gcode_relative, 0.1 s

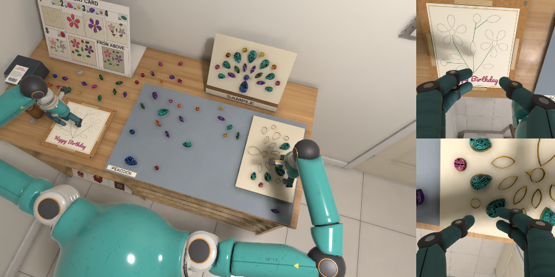R 446 -440 868, 1 0 -100, 97 26 1, 32, tips 0 -25 145, 12 24 146, -12 24 147. L 393 384 912, 1 0 -100, 0 -100 0, 40, tips 0 29 145, 12 -28 147, -12 -28 147. Base. Camera 102 -242 1812, 39 11 -92, 29 -96 1

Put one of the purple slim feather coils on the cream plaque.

T1 G91 G1 X-24.4 Y-0.6 Z0.1 A0.3 B0.0 C-3.3 S32.7
